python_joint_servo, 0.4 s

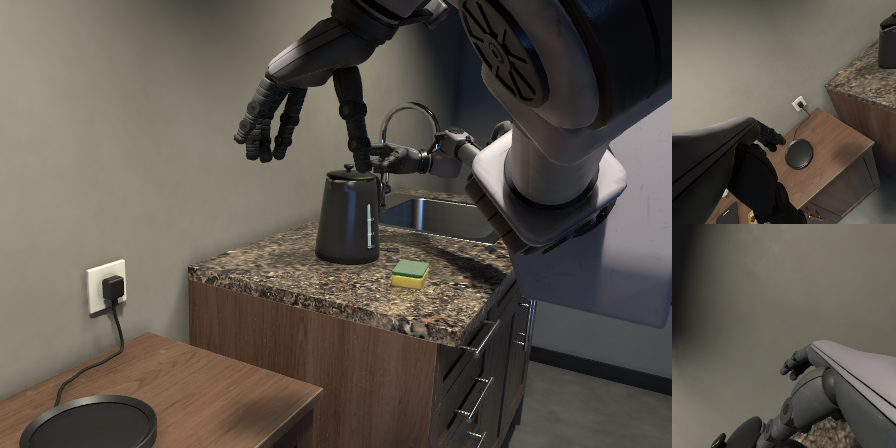R joints 51 49 49 116 -75 5, 632 -492 225, 19 97 -14, 96 -16 21, 80, tips 15 0 126, 25 94 126, 5 97 125, -11 40 66, -27 37 60. L joints 45 118 136 -64 76 -139, 251 286 334, 0 0 -100, -100 0 0, 96, tips 15 12 123, 26 -105 124, 5 -106 125, -16 -106 122, -40 -102 103. Torso joints 725. Base. Camera -101 775 408, 53 -81 -24, -83 -56 5
right.servo_j([0.893, 0.858, 0.860, 2.025, -1.310, 0.082])
right.gripper.move(0.080)
right.move_thumb(0.015, 0.000, 0.126)
right.move_index(0.025, 0.094, 0.126)
right.move_middle(0.005, 0.097, 0.125)
right.move_ring(-0.011, 0.040, 0.066)
right.move_little(-0.027, 0.037, 0.060)
left.servo_j([0.791, 2.062, 2.377, -1.116, 1.332, -2.427])
left.gripper.move(0.096)
left.move_thumb(0.015, 0.012, 0.123)
left.move_index(0.026, -0.105, 0.124)
left.move_middle(0.005, -0.106, 0.125)
left.move_ring(-0.016, -0.106, 0.122)
left.move_little(-0.040, -0.102, 0.103)
torso.move(0.725)
base.move(0.000, 0.000, 0.000)

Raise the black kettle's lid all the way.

right.servo_j([0.963, 0.837, 1.014, 1.807, -1.420, 0.069])
right.gripper.move(0.056)
right.move_thumb(0.015, 0.009, 0.124)
right.move_index(0.023, 0.077, 0.126)
right.move_middle(0.005, 0.079, 0.125)
right.move_little(-0.027, 0.038, 0.060)
